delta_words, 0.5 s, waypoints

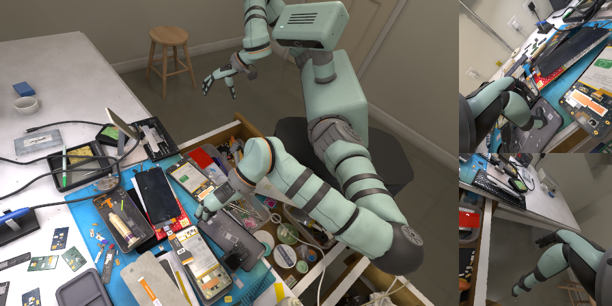R 38 508 721, 5 100 0, -99 5 11, 81, tips 13 -10 103, 18 89 104, 3 90 105. L 33 550 295, -5 100 3, 78 2 63, 7, tips 15 -25 91, 15 -54 92, 5 -36 62. Camera 1342, 10 74 67, 99 -14 0

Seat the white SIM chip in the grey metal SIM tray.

R right 0 tipaway 0 L down 10 near 9 tipaway 0 close 5t500496497i501508497m500500499
